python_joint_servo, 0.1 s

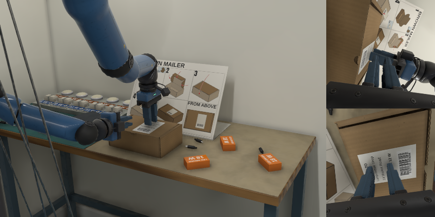R joints -18 34 48 -1 -79 -71, 610 -50 99, 5 0 -100, -100 1 -5, 28. L joints -49 -1 68 82 50 -152, 505 -19 126, 99 1 -15, 15 9 98, 12. Torso joints 818. Base. Camera -636 -894 670, 80 50 -33, 52 -85 -3
right.servo_j([-0.311, 0.598, 0.835, -0.017, -1.385, -1.247])
right.gripper.move(0.028)
left.servo_j([-0.859, -0.009, 1.179, 1.426, 0.865, -2.657])
left.gripper.move(0.012)
torso.move(0.818)
base.move(0.000, 0.000, 0.000)

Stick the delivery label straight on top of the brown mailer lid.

right.servo_j([-0.322, 0.509, 1.004, -0.018, -1.465, -1.237])
left.servo_j([-0.801, -0.077, 1.246, 1.352, 0.866, -2.550])
